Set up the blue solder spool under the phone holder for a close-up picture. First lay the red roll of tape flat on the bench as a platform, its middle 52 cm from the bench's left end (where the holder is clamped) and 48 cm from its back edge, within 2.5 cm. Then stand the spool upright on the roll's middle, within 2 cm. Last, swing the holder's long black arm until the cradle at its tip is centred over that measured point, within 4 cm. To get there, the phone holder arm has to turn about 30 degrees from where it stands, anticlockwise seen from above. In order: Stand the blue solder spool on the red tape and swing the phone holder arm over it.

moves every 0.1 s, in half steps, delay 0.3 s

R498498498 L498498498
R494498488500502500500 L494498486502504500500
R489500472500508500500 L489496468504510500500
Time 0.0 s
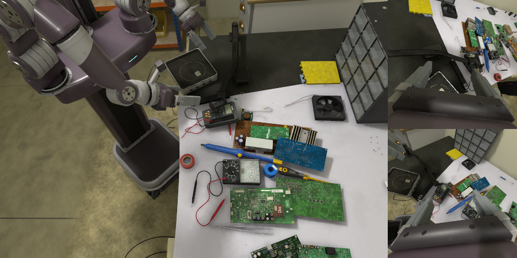C559 R480668381567564538567470432094e408574377 L501700475558567454457477413094e465592500

R482500449500514500500 L482492441508518500500
R474498423500520500500 L475488415512526500500
R467500409500524500500 L471488401512530500500
R465500405500528500500 L469488395512532502497e515476415
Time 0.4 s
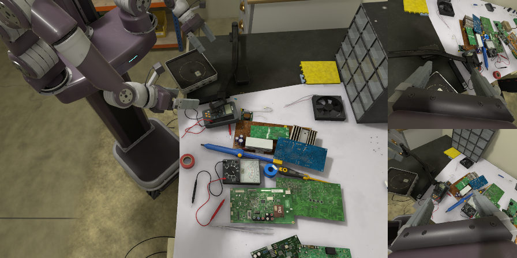C559 R479668375569564534563470428094e406574375 L499699468554569452450480415094e466590495

R463500403500528500500e486496484 L469488395514534502500e521474407
R459500405500526500500e486502484 L467488395514536500500e519474401
R453498407498526500500 L469488397514534500500
R449498408498526500500 L469488397514534500500
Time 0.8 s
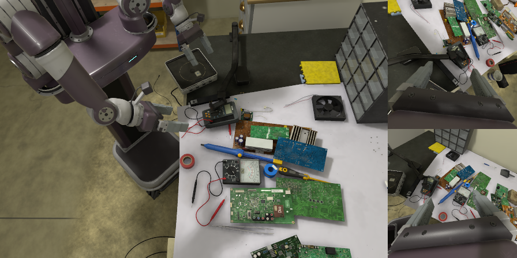C559 R471669354575563520547471417094e400574368 L493697445542575449432488428091e469584475

R443500412500524500500 L469486397512534500500
R437500416500524500500 L469486397512534502496
R436498420498526500500 L471486397512534502500
R432498424498526500500 L471486397512534502500
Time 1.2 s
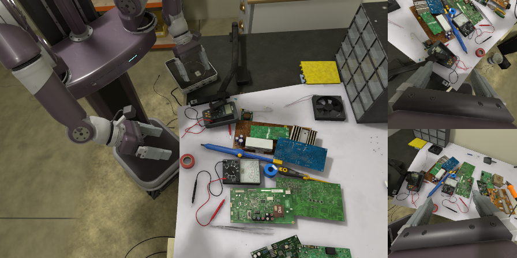C559 R460669334577563506531471410094e393574362 L487695421528581449416496447091e464579453

R428498426500526502500 L471486397512534502500
R424498428500528502500 L471486395512536502500
R424498432500528500500 L473486397512536502500
R426498436498528500500 L473486397512534502497
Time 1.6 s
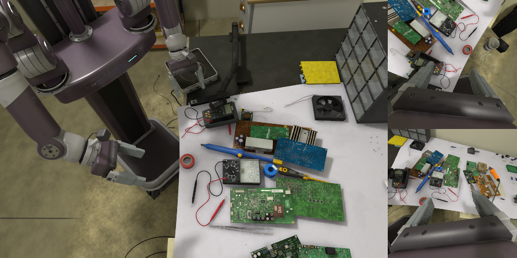C559 R444669317577563491513471405094e385574357 L480692398515587453405500469087e458575440

R442498450498522502500 L477488407510530502500
R463498469500512502500 L482490425508524502500
R475498483500508500500 L484490434508522502500
R486498492498506500500 L486490440506520500500
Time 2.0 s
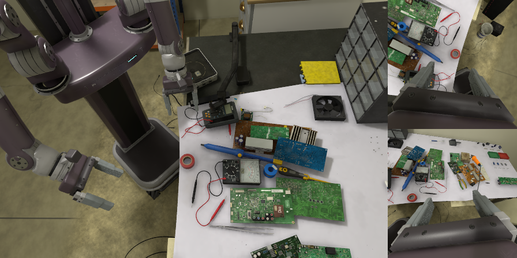C559 R429669303574563476495471405094e377575355 L474690375503592460400501494084e459573423

R494498498 L488492450504516500500
L493492468502510500500
L500496490500504500500
hold
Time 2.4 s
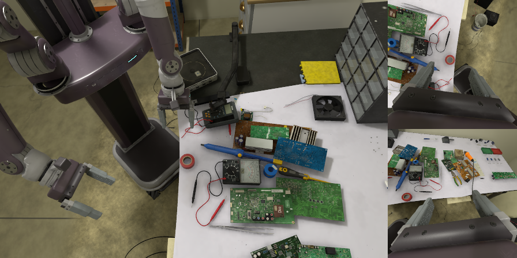C559 R425669300572563473491470405094e376575354 L470688362497594466400500509084e458573413

hold
hold
hold
L498498502
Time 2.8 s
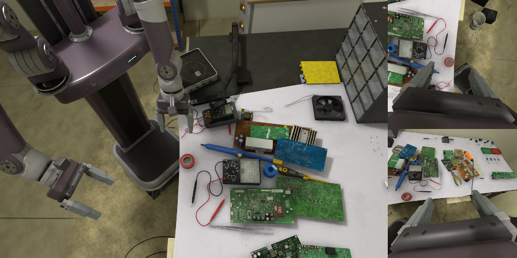C559 R425669300572564473491470405094e376575354 L470688361496594466401500511084e458574412

R500496506 L498496504
L500496506
hold
hold
hold
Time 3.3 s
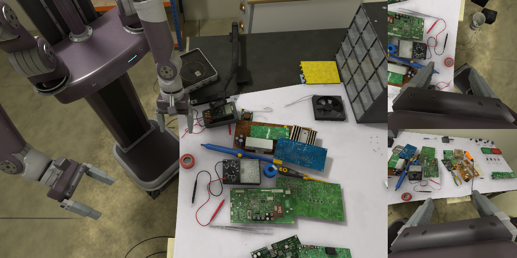C559 R425669300572564473491470405094e376574355 L470688361496594466401500511084e458573413

Re502500496 L500500502e498506504
R500504502 L500506502e498510504
R500514504e500518500 L498516504e500518500
R500524504e500528500 L500524504e500526500
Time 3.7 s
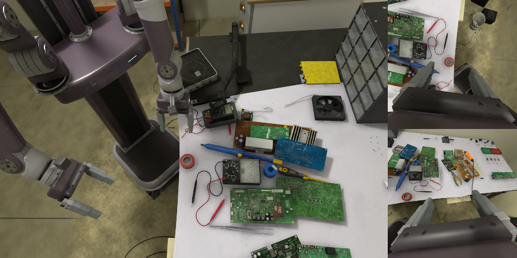C559 R425669300572564473491470405094e376574354 L470688361496594466401500511084e458574413

R500534502e500538498 L500536504e500538500
R500542502e500544498 L500544502e502546498
R500550502e502550494 L500552502e502550492
R500550504e502548494 L500550504e502548494
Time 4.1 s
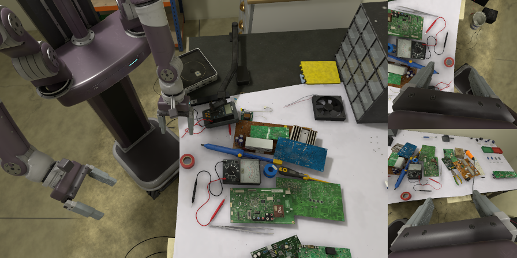C559 R425675300572564473491470405094e376580354 L470694361496594466401500511084e458580413

R500540502e500542498 L500540504e500542498
R498536504e500540500 L498538504e500540500
R498538504e500542500 L498538502e500542498
R500536502e500540500 L500538502e500540500
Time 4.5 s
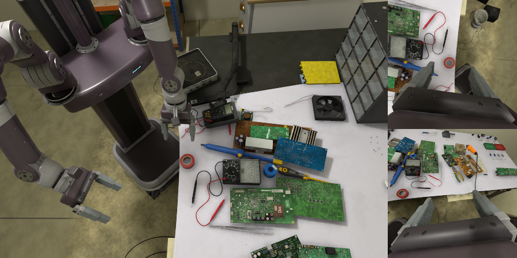C559 R426686300572564473491470405094e376591353 L470705361496594466401500511084e458590412

R502536502e502540500 L500538502e500540500
R500540504e500542498 L500540504e500542500
R500538502e500542500 L500538504e500542500
R500538502e500542500 L500538502e500542500
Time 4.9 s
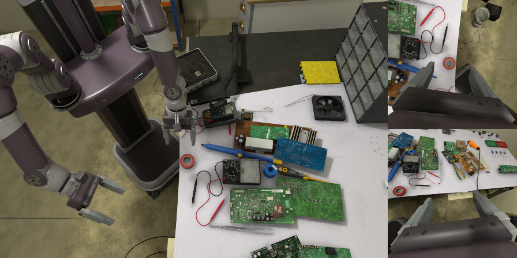C559 R425695300572564473491470405094e376600353 L470714361496594466401500511084e458599412

R500538502e500542500 L500540502e500542500
R500540502e500542500 L500540504e500542498
R500536502e500540500 L500538504e500540500
R500538504e500540500 L500538502e500542500
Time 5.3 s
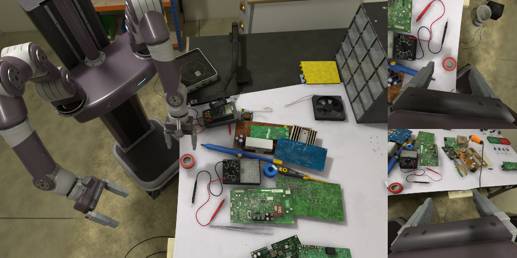C559 R425704300572564473491470405094e376609353 L470723361496594466401500511084e458608412

R498540504e500542500 L500540502e500542500
R500538502e500540500 L500540502e500542500
R500532502e500538504 L500534504e498538504
R500522502e498530506 L500522502e496528506
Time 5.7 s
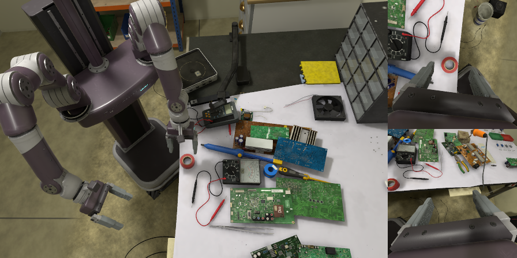C559 R425713300572564473491470405094e376618353 L470732361496594466401500511084e458617412

R500510502e500516502 L498512502e498516502
hold
R500500504
hold
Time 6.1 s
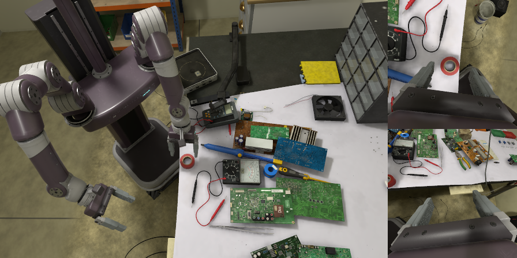C559 R425718300572563473491470405094e376624354 L470738361496594466401500511084e458623413

hold
L502518502
L502538498
L502550494
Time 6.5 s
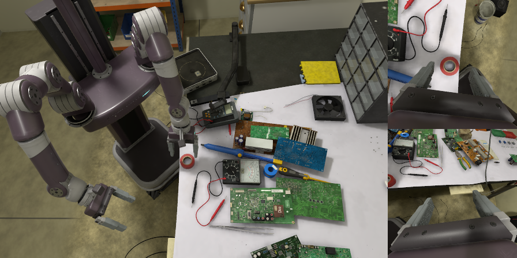C559 R426718300572564473491470405094e376624354 L470738361496594466401500511084e458624413

L502556496
L502546498
L502534500
L500518502
